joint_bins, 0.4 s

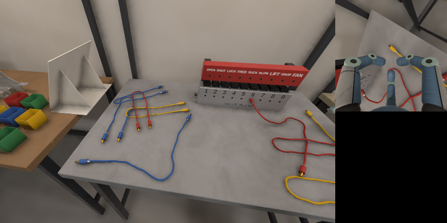R joints 44 31 55 40 57 126, 619 -397 967, 63 -1 -78, -78 1 -63, 28, tips 0 -22 133, 19 11 133, -19 11 132. Torso joints 66. Base. Camera 92 222 1318, 75 11 -66, 14 -99 0

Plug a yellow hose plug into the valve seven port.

123 140 131 132 114 121 50 128 128 128 128 128 128 128 128 128 128 128 128 128
